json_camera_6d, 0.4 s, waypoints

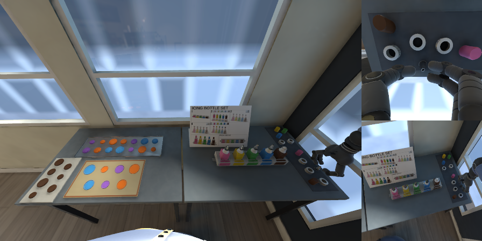R 849 282 730, 1 76 65, 6 -65 76, 25, tips 0 -25 159, 15 23 160, -15 23 160. Base. Camera 1527, -1 -75 -66
{"arm": {"position": [0.849, 0.282, 0.730], "rotation": [-0.998, -0.032, 0.054, 0.062, -0.653, 0.755], "gripper": 0.025, "thumb": [0.000, -0.025, 0.159], "index": [0.015, 0.023, 0.160], "middle": [-0.015, 0.023, 0.160]}, "base": [0.000, 0.000, 0.000]}

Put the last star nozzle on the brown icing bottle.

{"arm": {"position": [0.849, 0.307, 0.753], "rotation": [-0.998, -0.031, 0.054, 0.061, -0.654, 0.754], "gripper": 0.026, "thumb": [0.000, -0.025, 0.159], "index": [0.015, 0.023, 0.161], "middle": [-0.015, 0.023, 0.160]}, "base": [0.000, 0.000, 0.000]}
